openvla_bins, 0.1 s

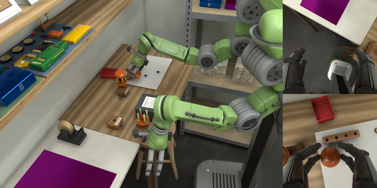R -42 -131 1514, -29 54 79, 54 -59 60, 43, tips 18 -30 146, 18 30 147, -18 35 147, -18 -34 147. L 34 232 982, -19 75 64, -8 -66 75, 126, tips 18 74 147, 18 -74 147, -18 -74 147, -18 74 147. Base. Camera 979, -7 -74 -66

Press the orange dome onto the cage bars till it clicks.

129 128 126 128 126 127 88 128 128 128 128 128 128 128 127 128 128 128 128 128 128 128 128 128 128 255 128 128 128 128 128 128 128 128 128 128 128 128 128 128 128
